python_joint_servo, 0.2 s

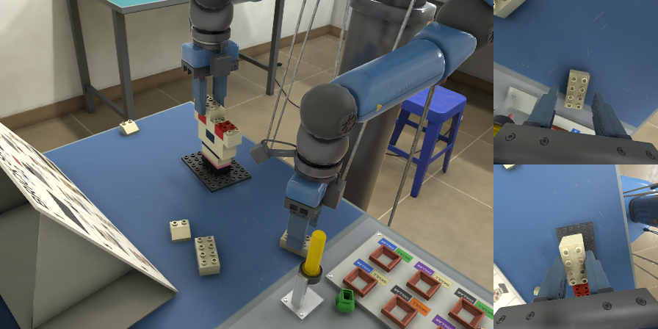R joints -25 -16 115 0 -99 -55, 312 -104 138, 1 0 -100, -99 16 -1, 31. L joints -6 -12 95 0 -83 113, 351 187 45, 0 0 -100, -96 -29 0, 52. Torso joints 820. Base. Camera 785 457 539, -58 -55 -59, -72 69 7
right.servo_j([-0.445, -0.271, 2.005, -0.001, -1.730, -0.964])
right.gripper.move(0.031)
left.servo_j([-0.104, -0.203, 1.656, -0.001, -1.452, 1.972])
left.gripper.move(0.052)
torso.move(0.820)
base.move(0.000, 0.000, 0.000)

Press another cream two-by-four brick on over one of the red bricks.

right.servo_j([-0.443, -0.274, 2.008, 0.004, -1.732, -0.966])
right.gripper.move(0.042)
left.servo_j([-0.106, -0.205, 1.623, -0.001, -1.415, 1.982])
left.gripper.move(0.042)
torso.move(0.819)
